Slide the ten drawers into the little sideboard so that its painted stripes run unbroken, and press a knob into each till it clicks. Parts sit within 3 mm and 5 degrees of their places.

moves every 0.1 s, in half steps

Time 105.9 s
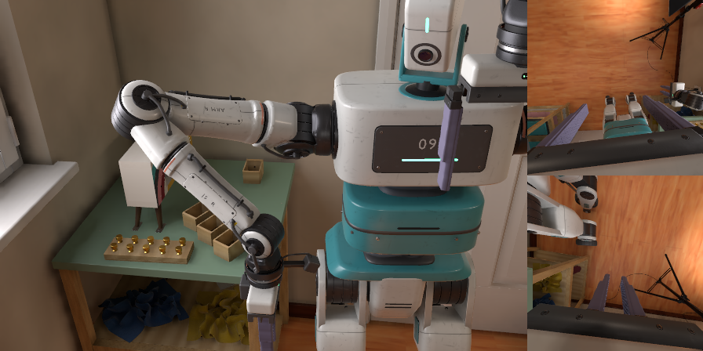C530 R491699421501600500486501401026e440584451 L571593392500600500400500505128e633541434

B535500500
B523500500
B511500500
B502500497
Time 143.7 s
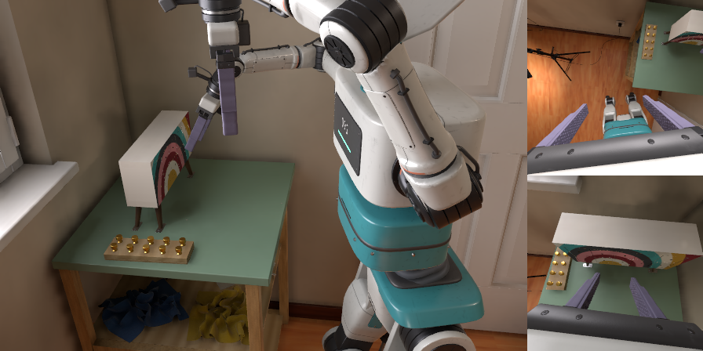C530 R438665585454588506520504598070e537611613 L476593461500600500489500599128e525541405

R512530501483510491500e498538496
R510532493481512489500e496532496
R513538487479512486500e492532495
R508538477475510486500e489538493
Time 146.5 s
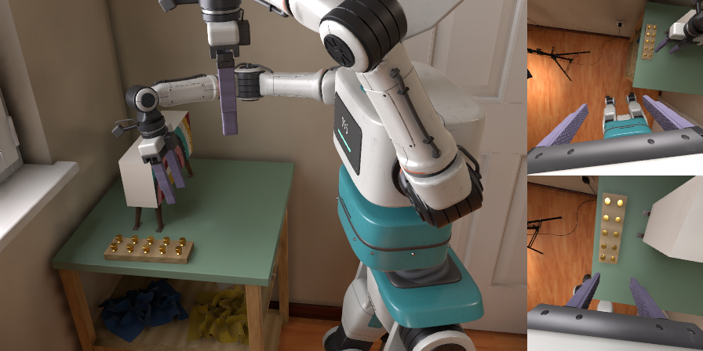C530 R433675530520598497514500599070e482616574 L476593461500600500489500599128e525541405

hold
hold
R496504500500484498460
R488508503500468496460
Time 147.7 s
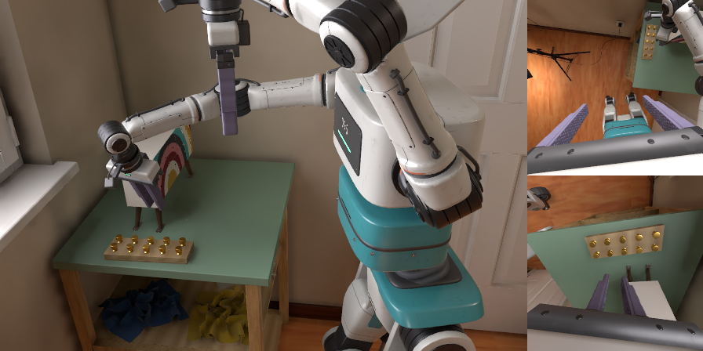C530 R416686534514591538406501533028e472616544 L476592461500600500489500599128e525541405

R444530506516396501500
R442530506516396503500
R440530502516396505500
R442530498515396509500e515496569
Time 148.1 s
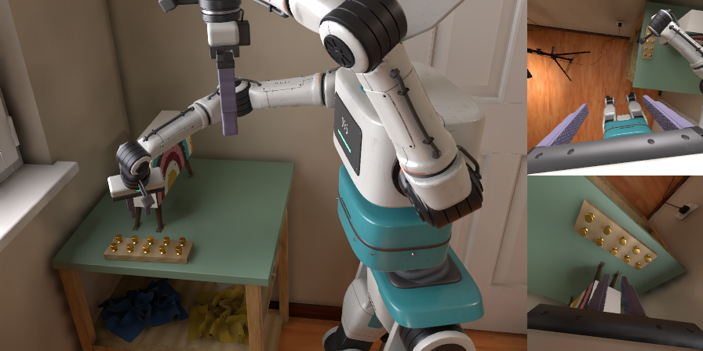C530 R403693535477586546410500456028e474617552 L476593461500600500489500599128e525541405

R443530492511396511500e520494577
R445528490509400511500e528498580
R453530489505412512500e529506570
R463530491503428512500e528510558
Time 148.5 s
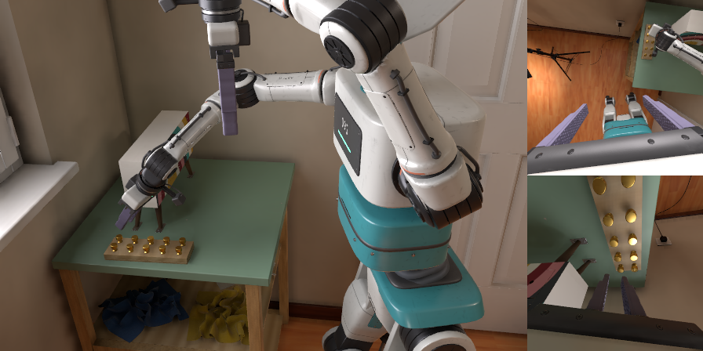C530 R392699533444579522464501407028e479617567 L476592461500600500489500599128e525541405

R475526494501452508500e519510535
R488520495500474504500
R494510498498488502500
hold
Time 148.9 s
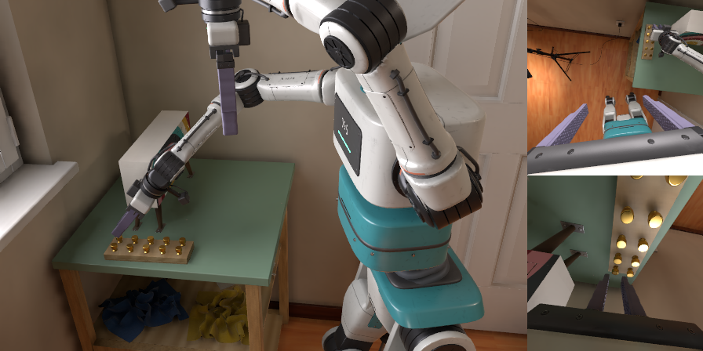C530 R388704532437577508488500401028e481619572 L476592461500600500489500599128e525541405

hold
hold
R498506500
R498514500500502502500
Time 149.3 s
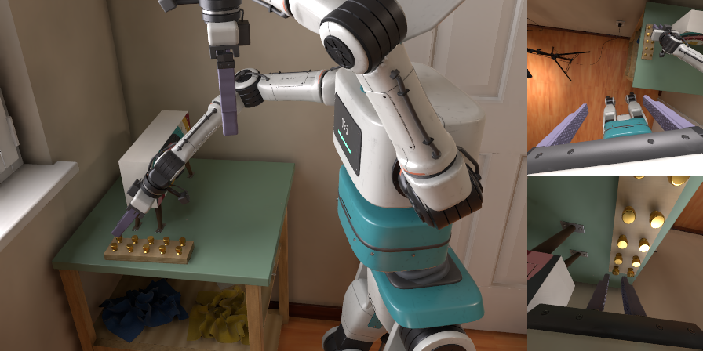C530 R388704532437577507488500401028e481619572 L476593461500600500489500599128e525541405

R498524500
R498528500
R498524500
R500518500500502500472
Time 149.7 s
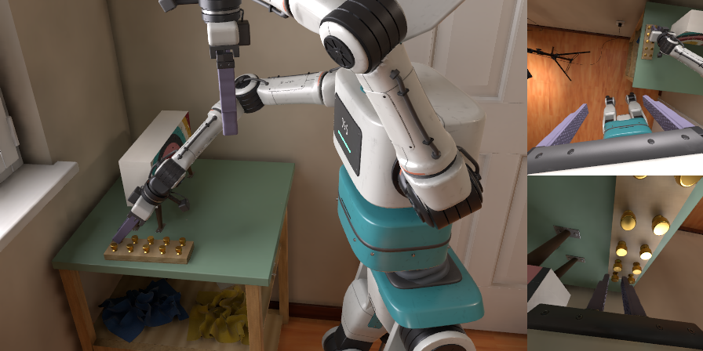C530 R388709532436576508488500401028e481622570 L476593461500600500489500599128e525541405

hold
R500502500
hold
hold
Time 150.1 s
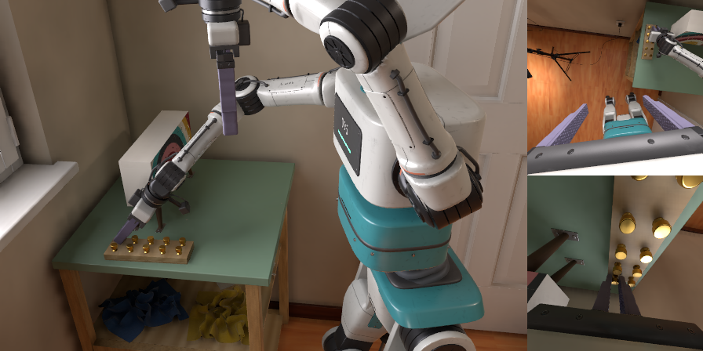C530 R388711532436576508487500401016e481623570 L476593461500600500489500599128e525541405

hold
R500498500
R500492500
R500480500
R500466500
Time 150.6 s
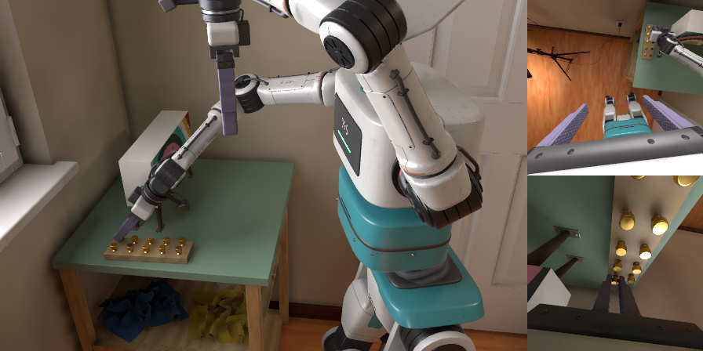C530 R388708532436576508487500401016e481622570 L476593461500600500489500599128e525541405

R506456500498502500500
R524454494492508501500
R547458490484516503500
R577470486473528508500
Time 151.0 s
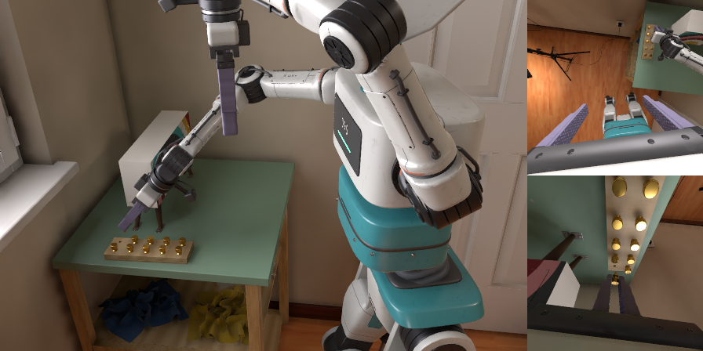C530 R395698531435576507478490403016e484618577 L476593461500600500489500599128e525541405

R601482484465540511500
R610488492459546515500e544518551
R603490508457548521500
R581490544460548525500
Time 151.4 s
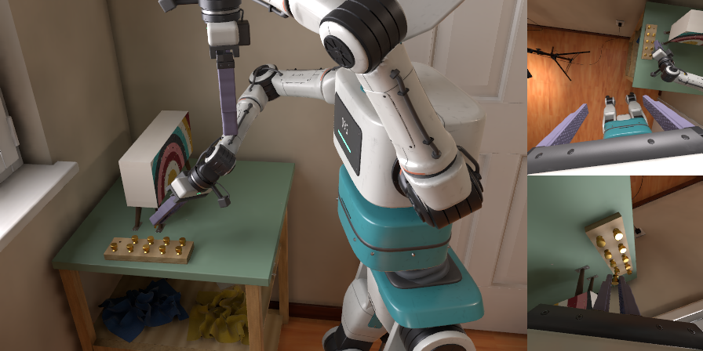C530 R418695531428569508452458423016e494621589 L476593461500600500489500599128e525541405

R556490580462548527500
R534492610464548531500
R524492629466548535500
R520490637471548538500
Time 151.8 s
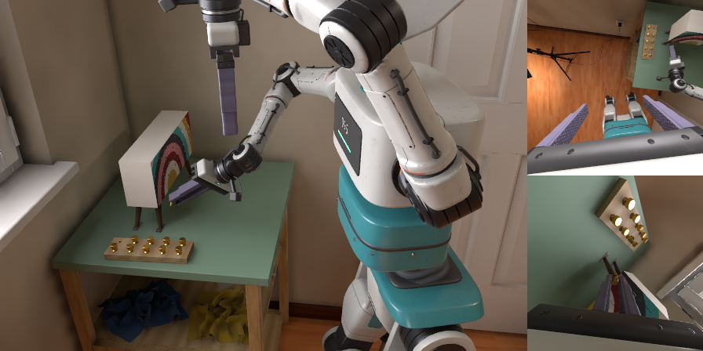C530 R425693556418554519444429458016e511624602 L476593461500600500489500599128e525541405

R518488639475548540500e556494530
R520488641479548542500e540494519
R523488643483548543500
R525488643487548545500
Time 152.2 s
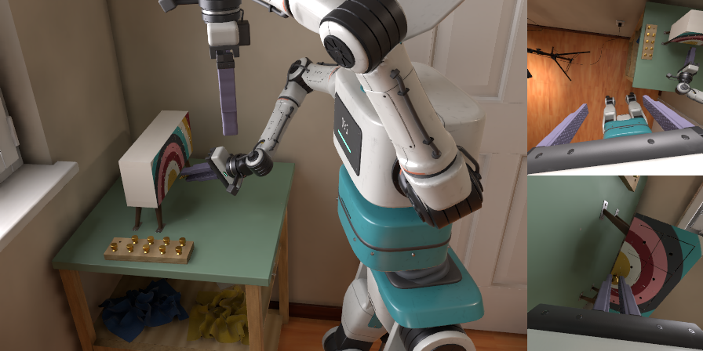C530 R430690587415531543461409489016e521623607 L476593461500600500489500599128e525541405

R524488641491548547500
R524486637495548546500
R524486629497546542500
R514490605499538534500
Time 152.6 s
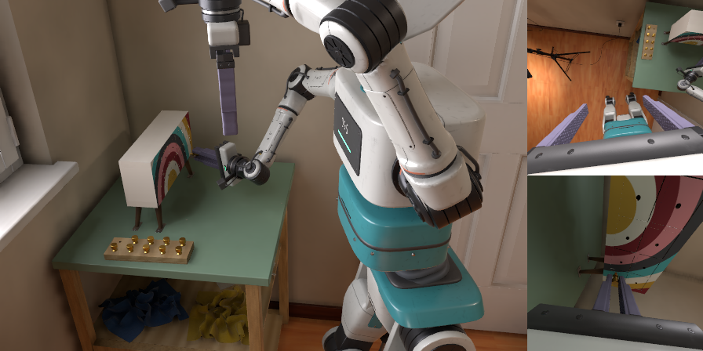C530 R434687617428506569492400500016e522628606 L476593461500600500489500599128e525541405

R504494576502528524500e479518486
R495496542501516514500
R489498517
R492500505500502500500
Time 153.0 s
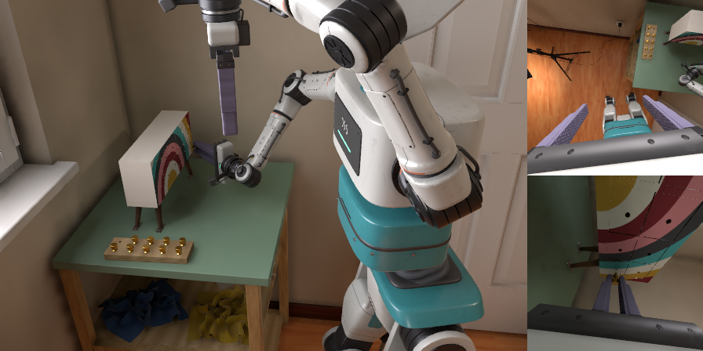C530 R433686625435499576501400500016e518631603 L476593461500600500489500599128e525541405

hold
hold
hold
R498500502
R494500504500498500500
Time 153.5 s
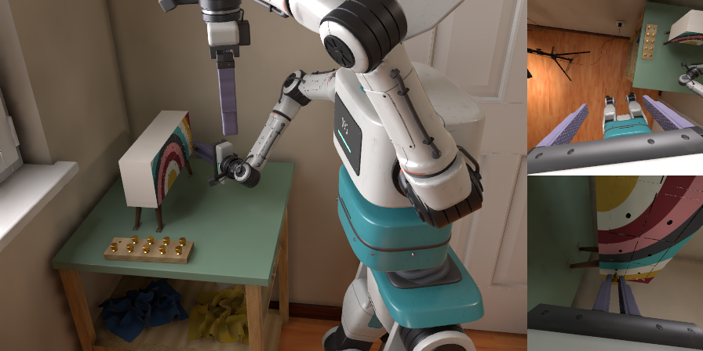C530 R433686625435500576500400500016e518631603 L476593461500600500489500599128e525541405

R492500505
R492500503
R490500501
R488500501
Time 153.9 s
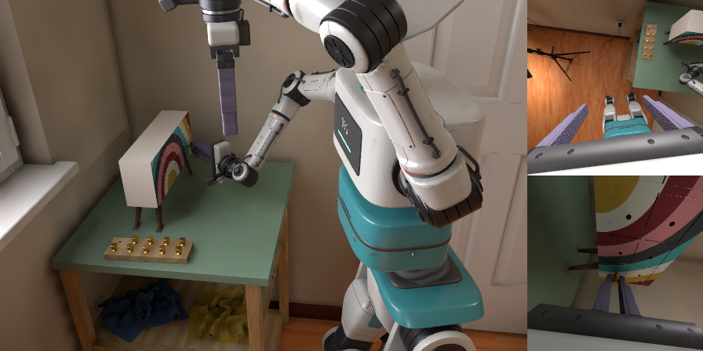C530 R431686626434499576501400500016e518632603 L476593461500600500489500599128e525541405

R486498501
R482498501
R480498501
R478498502
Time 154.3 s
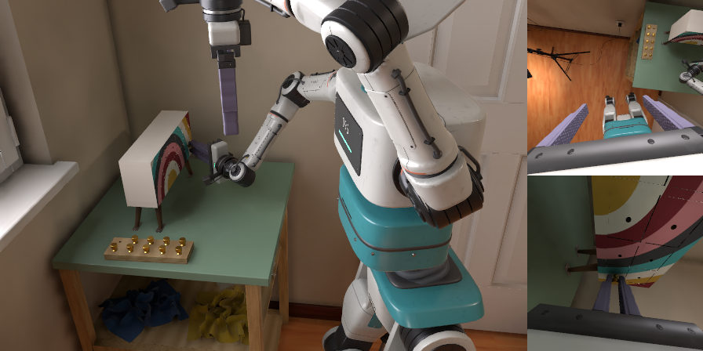C530 R429686626435500576500400500016e517632602 L477592461500600500489500599128e525541405

R480498501
hold
hold
R494498500500498500510
R500500500500500500512
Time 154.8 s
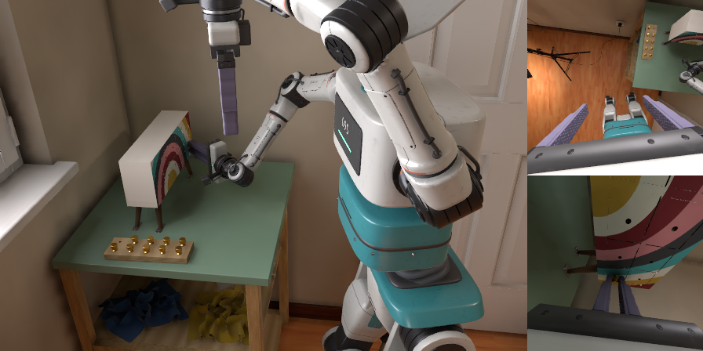C530 R428686626435500576500400500016e516632602 L477592461500600500489500599128e525541405

hold
hold
R502500500
R504500500
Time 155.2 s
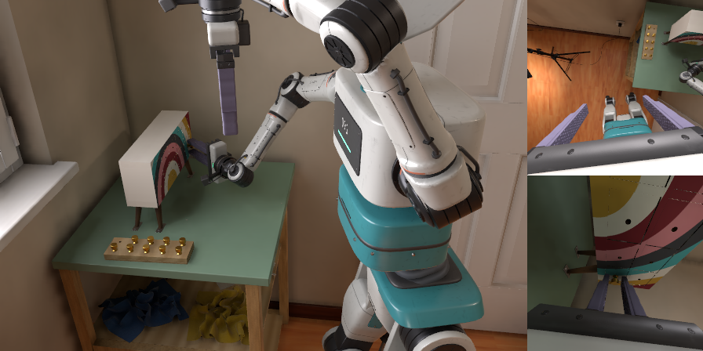C530 R428686626436500576500400500028e516632602 L476593461500600500489500599128e525541405

R512500497
R521502490500498498500
R528504470499490492500
R524506446499482482500
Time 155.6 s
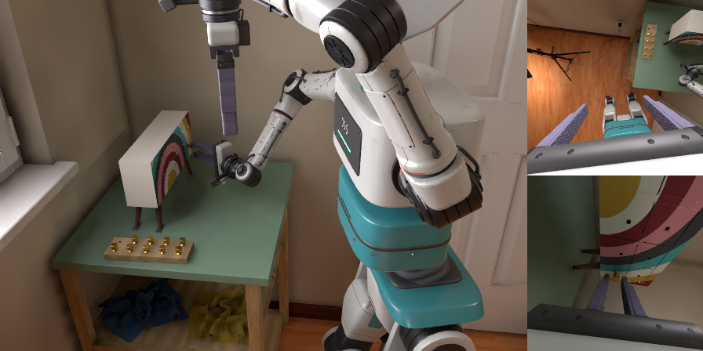C530 R433687621432503573495400500028e519631604 L476593461500600500489500599128e525541405

R508508413498470470500
R490512386499458460500
R480514369505452454500
R476516361508450451500e500474506
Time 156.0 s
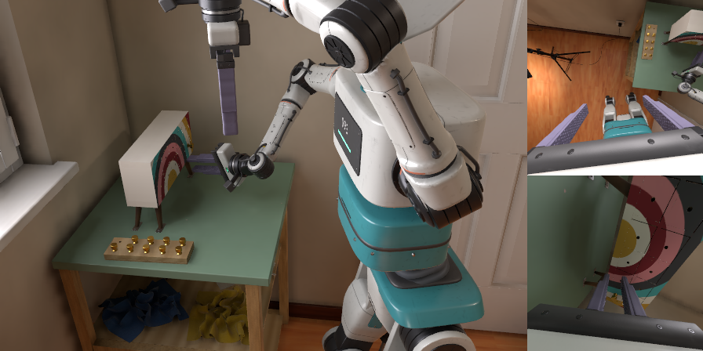C530 R431690596417526549466406492028e524625607 L476593461500600500489500599128e525541405

R474516360512448451500e492478503
R476516359517446453500e482486495
R480516359523446454500
R480514361527446456500
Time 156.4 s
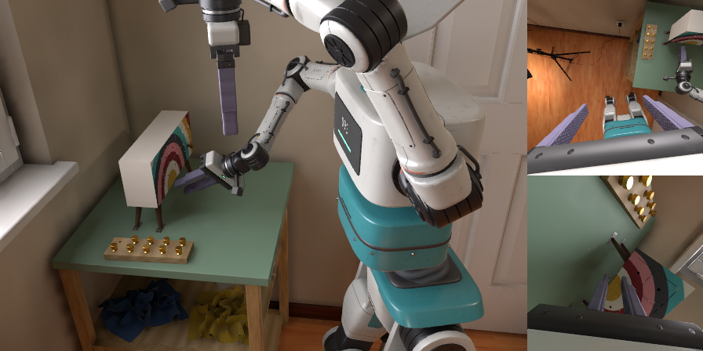C530 R427693565417552522444427461028e519622606 L477593461500600500489500599128e525541405

R480514363529448460500
R480512367533448463500
R475512378540448467500e412494444
R466512394542446471500
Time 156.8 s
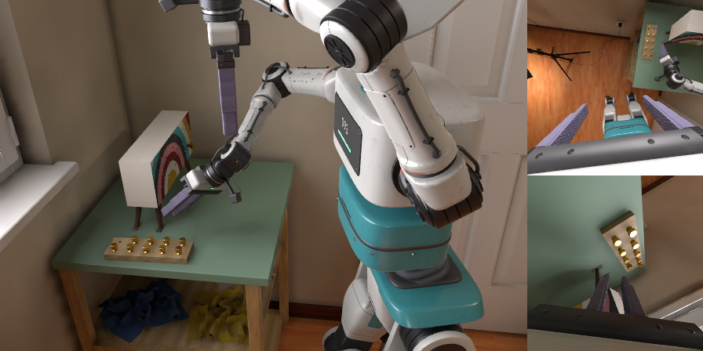C530 R423696540426567509449453428028e503623597 L476593461500600500489500599128e525541405

R443516428544448475500
R423520462545450479500
R415522490541456485500
R420524506533462490500
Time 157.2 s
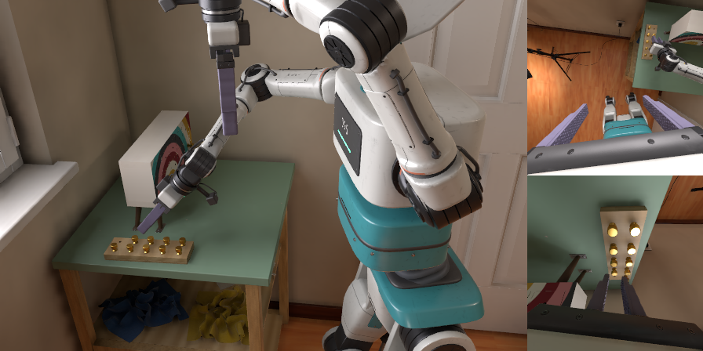C530 R405701530435576508478492403028e488619583 L476593461500600500489500599128e525541405

R445522510522474494500
R471516508512486499500
R490510505
R498504504
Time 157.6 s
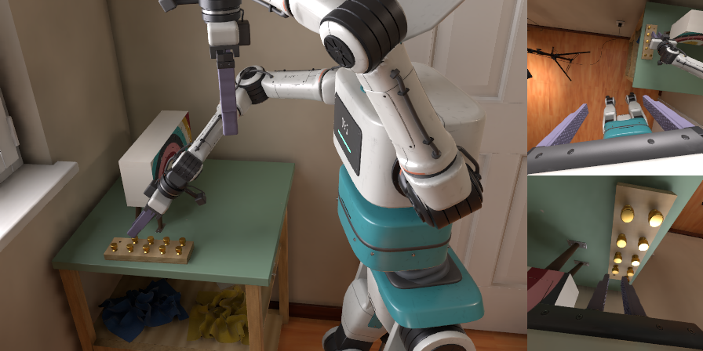C530 R399703531436576508488500401028e485619578 L476593461500600500489500599128e525541405

hold
hold
R500508500
R500516500
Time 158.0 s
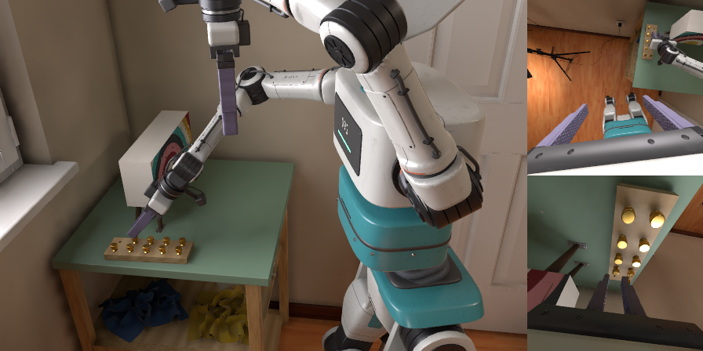C530 R399705531436576508488500401028e485619578 L476593461500600500489500599128e525541405

R500526500
R500530500500500498500
R500528502
R500518500500500500472
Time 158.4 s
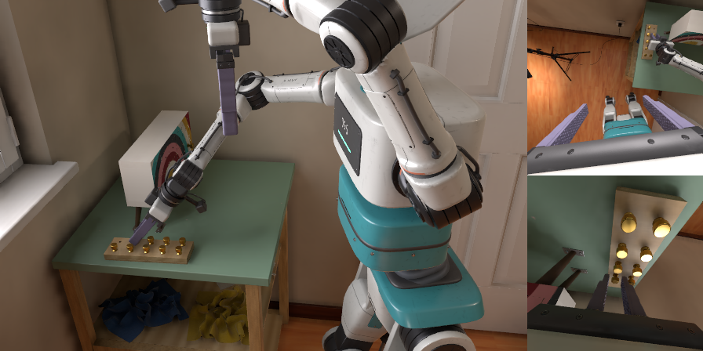C530 R399710531436577508487500401028e485622577 L476593461500600500489500599128e525541405

R500508500
hold
hold
hold
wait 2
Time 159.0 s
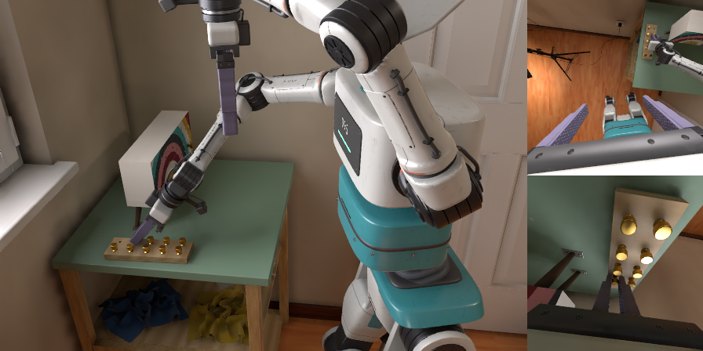C530 R399711531436577508487500401016e485623576 L476593461500600500489500599128e525541405

R500492500
R502482500500502500500
R512468499494506500500
R528456494488512503500
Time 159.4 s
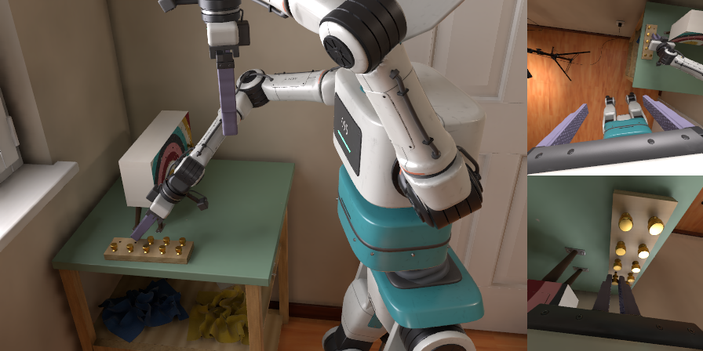C530 R401706531436577507484497401016e485621578 L476593461500600500489500599128e525541405

R553444490476524506500e523482536
R575440490467536508500
R581444506461544513500
R576452528457548519500
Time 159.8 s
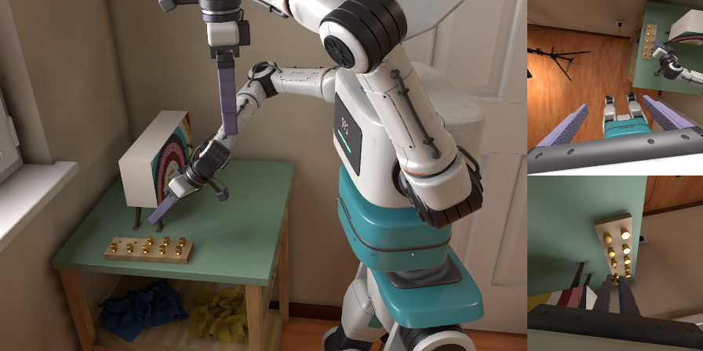C530 R417693531432573506460470414016e493619588 L476593461500600500489500599128e525541405

R557460562458550523500
R537468594460550527500
R525474616462550531500
R520476629466550535500
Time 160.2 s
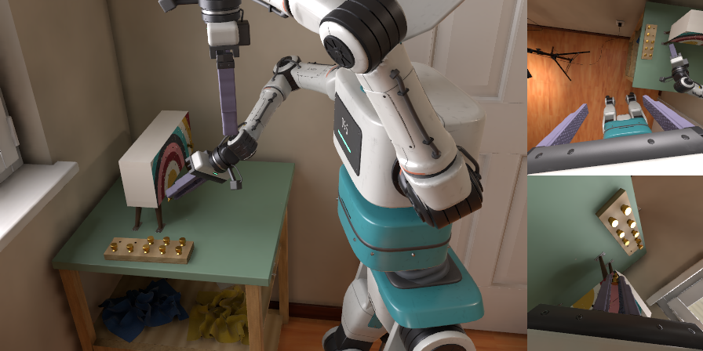C530 R424687549422562512444441442016e511620603 L476593461500600500489500599128e525541405

R518476633471550538500
R516476635473550540500
R518474635477550544500
R520474637481550546500
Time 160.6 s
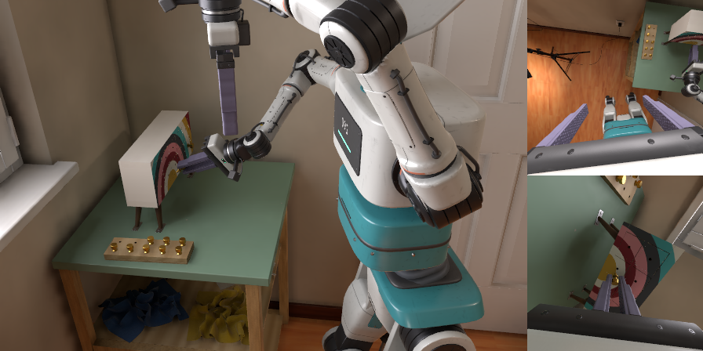C530 R429681582415538535454413481016e526618609 L476593461500600500489500599128e525541405

R522474639485550547500e510496503
R522472637489550547500e498504498
R522470631495550546500e490516495
R521476623499546542500e481520491
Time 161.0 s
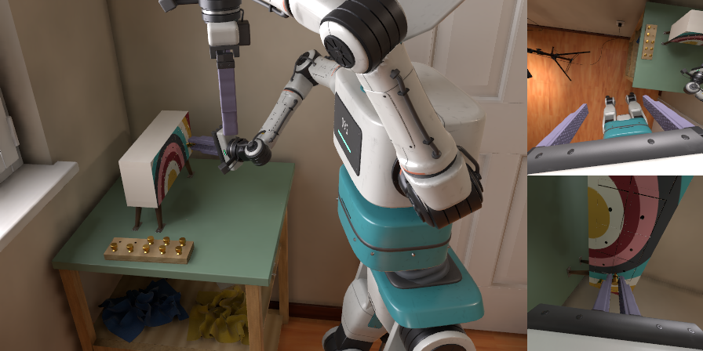C530 R433675611424512563484401499016e527619610 L476592461500600500489500599128e525541405

R511480599501536536500
R501484570502526526500
R495492538501516512500
R491498517500508504500
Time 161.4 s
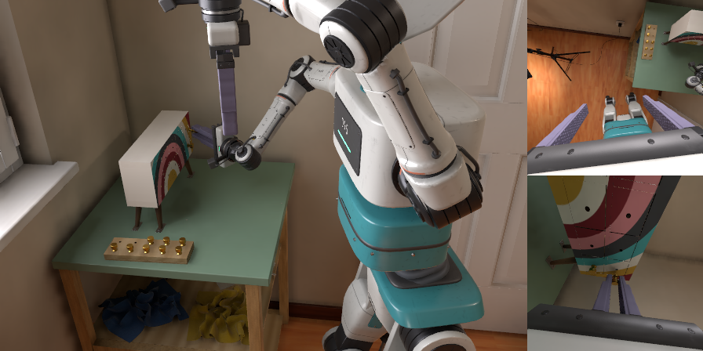C530 R433672625434500575500400500016e523622608 L476593461500600500489500599128e525541405

hold
R496502500
hold
hold
R500498500
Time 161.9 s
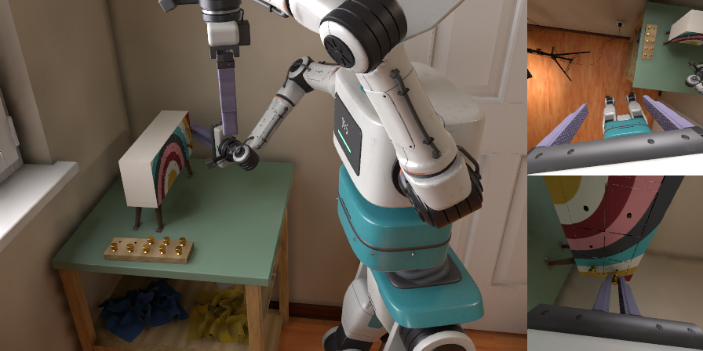C530 R433672625435500576500400500016e522623607 L476593461500600500489500599128e525541405

R498498500500498500500
R494498500
R492498501
R490500501
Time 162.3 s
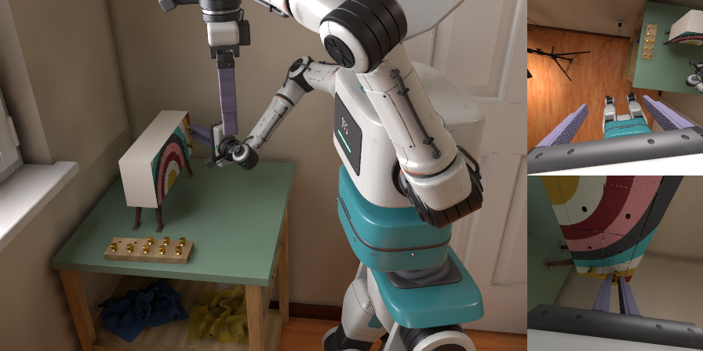C530 R431672625434500575500400500016e522623607 L476593461500600500489500599128e525541405

R488500501
R486498501
R484498501
R480498501
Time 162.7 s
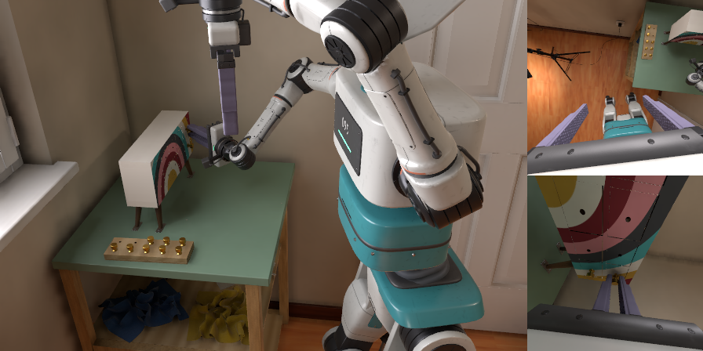C530 R430672625435500576500400500016e521623607 L477592461500600500489500599128e525541405

R478498502
hold
hold
hold
R494498500500498500510
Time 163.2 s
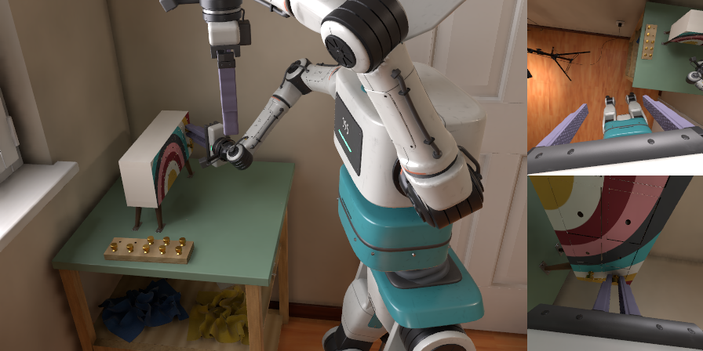C530 R428672626435500576500400500016e520624606 L477592461500600500489500599128e525541405

R500500500500500500512
hold
hold
R500500500
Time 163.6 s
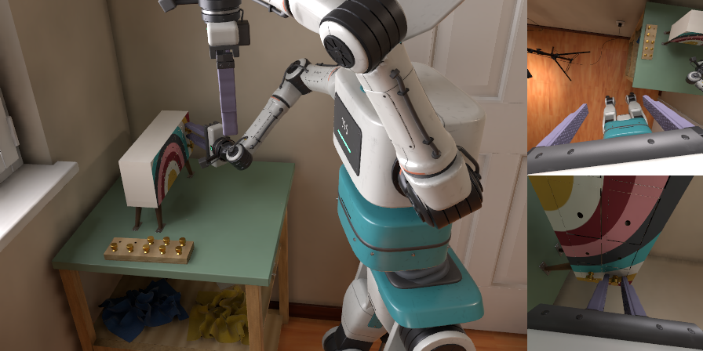C530 R428672626435500576500400500028e520624606 L476593461500600500489500599128e525541405

R504500500
R512500497
R521500490500496498500
R530504470499488490500
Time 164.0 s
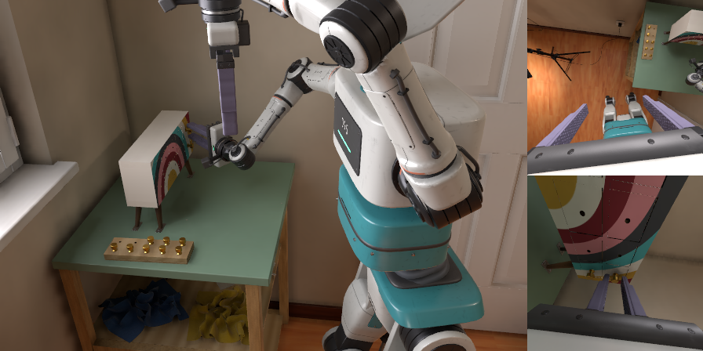C530 R431672625434501575499400500028e522623607 L476593461500600500489500599128e525541405

R532508447499480480500
R520514416497466466500
R506518387501454456500
R496520368506446447500
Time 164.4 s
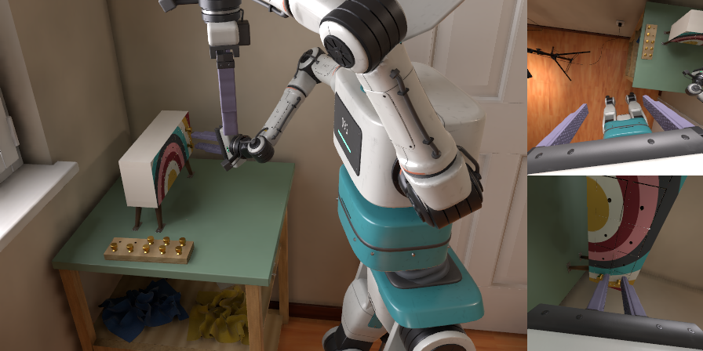C530 R435675607420519558475403497028e531616611 L476593461500600500489500599128e525541405

R492522360512442445500
R488524361518440445500
R484528363524438446500
R472536370530438450500
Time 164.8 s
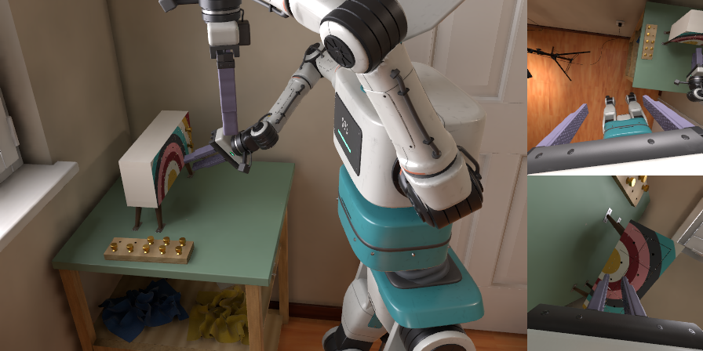C530 R433680577416548526445423467028e532614612 L477593461500600500489500599128e525541405

R461542379535438453500e428518477
R449546385539440459500e405518465
R444548392544440465500
R444552396550440468500
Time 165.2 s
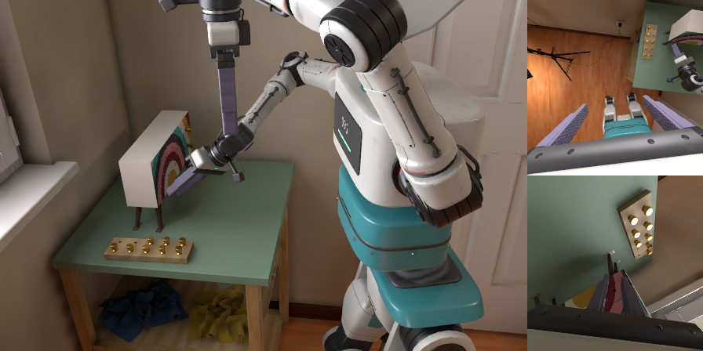C530 R423690552428569508451457424028e513618604 L476593461500600500489500599128e525541405

R444548400552440474500
R451546411547448482500
R461542431537460489500
R475532456524474494500
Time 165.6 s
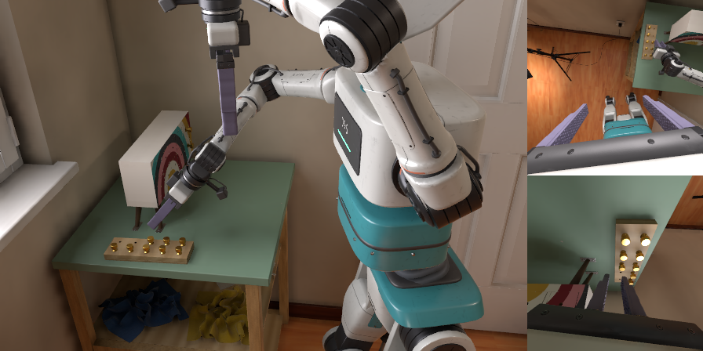C530 R412700532436576508481494402028e493622587 L476593461500600500489500599128e525541405

R486522477514484497500
R495512492
hold
hold
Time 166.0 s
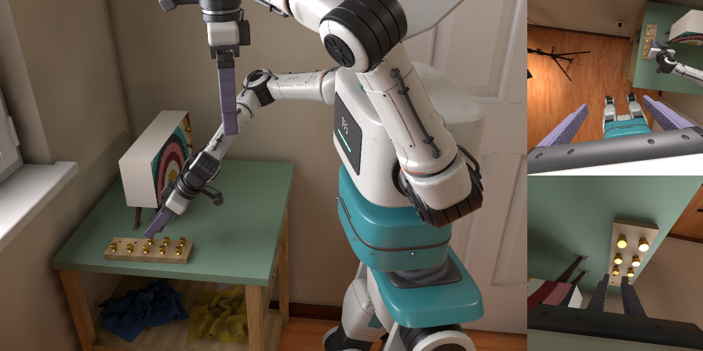C530 R411703529436577508488500401028e490623583 L476593461500600500489500599128e525541405

hold
R500506500
R498514500
R498524500
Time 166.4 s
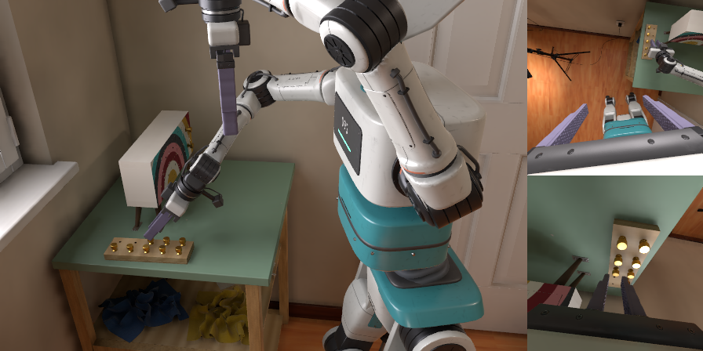C530 R410705529436577508488500401028e490624583 L476593461500600500489500599128e525541405

R498530500
R500528500e495508492
R500518500500500502472
R498508500
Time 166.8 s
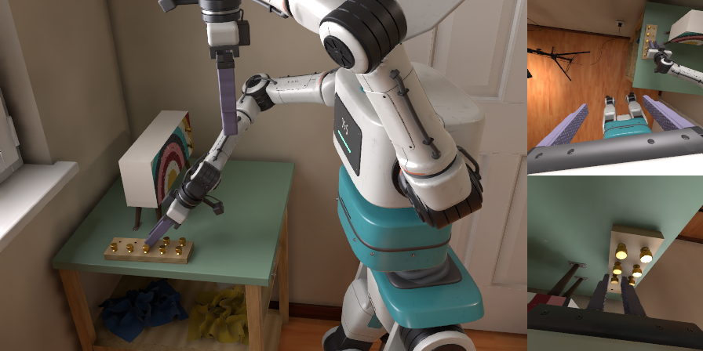C530 R410711529436576508488500401028e489626582 L476593461500600500489500599128e525541405

hold
hold
hold
hold
R500498500
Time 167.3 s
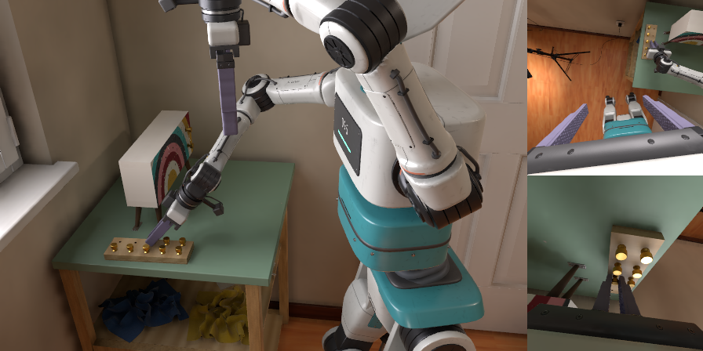C530 R410711529436576508488500401016e489626582 L476593461500600500489500599128e525541405

R500490500
R502480502498502500500
R509468513490510501500
R520460531480522503500
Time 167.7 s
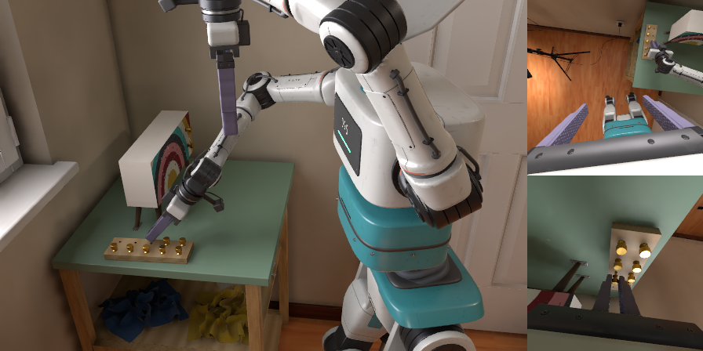C530 R411707530436576507484496401016e490624584 L476593461500600500489500599128e525541405

R538456555463540511500
R554456578449554518500
R561456596442564530500
R564456606441572538500
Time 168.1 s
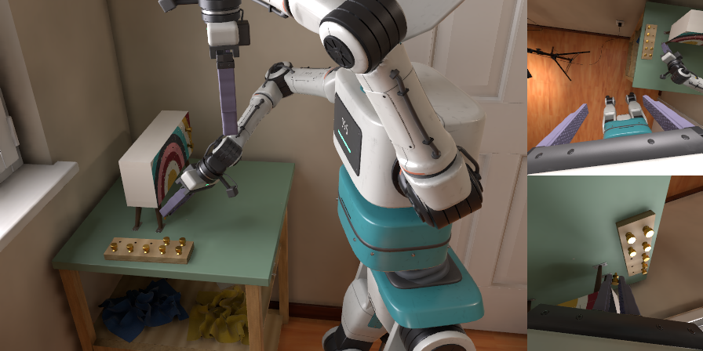C530 R422697547428569507453460421016e508623600 L476593461500600500489500599128e525541405

R556460612445574548500
R545466619452572554500
R528474628460572561500
R514482639469574566500e497528492
